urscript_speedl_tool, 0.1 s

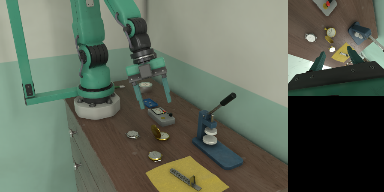R 32 330 709, 26 93 -27, 96 -28 -3, 70. Camera 465, 0 40 92, 100 0 0

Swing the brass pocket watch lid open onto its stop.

speedl(in_tool([-0.006, 0.007, -0.004, -0.06, -0.02, 0.01]), a=5)
rq_move(93)
